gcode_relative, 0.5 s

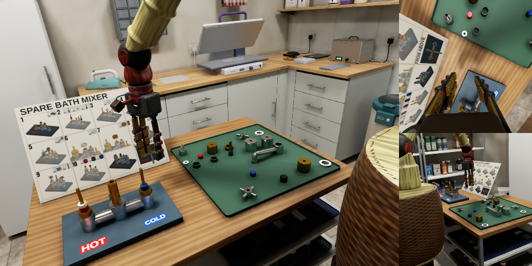R 633 320 127, 0 1 -100, -94 -35 0, 48. Base. Camera -20 533 486, 78 -46 -42, -54 -84 -7

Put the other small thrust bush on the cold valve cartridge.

G91 G1 X25.8 Y-68.1 Z-22.4 A0.2 B0.0 C-20.4 S48.4
